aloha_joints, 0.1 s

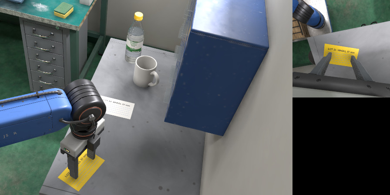R joints 51 -12 104 0 88 -121, 533 -391 21, -1 0 -100, 94 -33 -1, 70. Camera 26 -558 902, 69 3 -73, 20 -97 14
[0.882, -0.207, 1.814, -0.004, 1.541, -2.115, 0.55]

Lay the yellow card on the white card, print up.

[0.880, -0.202, 1.822, -0.005, 1.529, -2.106, 0.55]
